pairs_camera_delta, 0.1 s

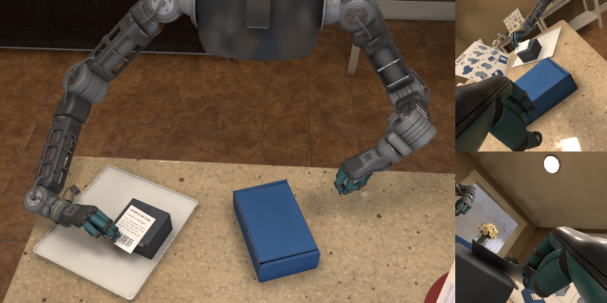R -286 213 1243, 74 66 8, 43 -38 -82, 0, tips 16 41 123, 23 53 125, 7 52 125, -10 42 58. L 313 90 1260, -3 70 71, 98 -13 17, 20, tips 15 -29 124, 24 -64 126, 6 -64 125, -10 -40 66. Base. Camera 1150, -2 -68 -74

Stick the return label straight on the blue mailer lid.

R: position x=-3 y=-23 z=-29 rotation rx=-0.1 ry=+0.0 rz=+0.0 grip=+1 thumb thumb_x=+0 thumb_y=+5 thumb_z=-1 index index_x=-1 index_y=-3 index_z=-1 middle middle_x=-1 middle_y=-3 middle_z=-1 ring ring_x=+0 ring_y=+0 ring_z=-1 | L: position x=-1 y=+0 z=+0 grip=+1 thumb thumb_x=+0 thumb_y=+0 thumb_z=+0 index index_x=+0 index_y=+0 index_z=+0 middle middle_x=+0 middle_y=+0 middle_z=+0 ring ring_x=+0 ring_y=+0 ring_z=+0 | base forward=+0 left=+0 turn_left=+0.0
